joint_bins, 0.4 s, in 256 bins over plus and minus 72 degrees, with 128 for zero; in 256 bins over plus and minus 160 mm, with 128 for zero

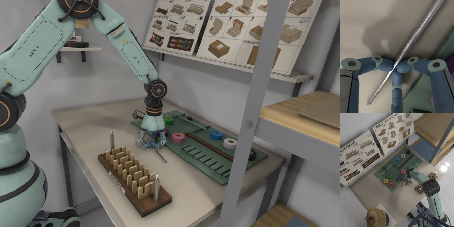R joints 16 22 111 5 36 -13, 417 -123 -1, 1 0 -100, 99 -12 1, 4, tips 0 -15 132, 7 4 132, -7 4 132. Torso joints 163. Base. Camera -11 -727 450, 60 71 -37, 78 -62 8

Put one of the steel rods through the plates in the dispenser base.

128 127 128 128 129 128 0 128 127 129 130 130 129 126 129 129 128 128 128 128
